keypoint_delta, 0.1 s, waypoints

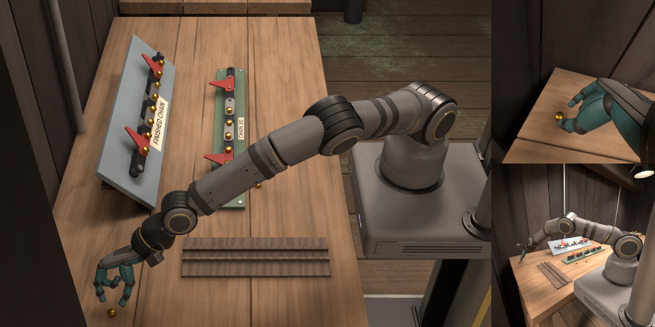R -246 952 672, -13 87 -48, -97 -1 25, 15, tips 13 20 105, 13 58 106, 5 37 62. Base. Camera 984, 0 67 74, 100 0 0

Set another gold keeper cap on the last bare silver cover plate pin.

R497513492506499499497499501t500500500i499500500m500500500 B500500500
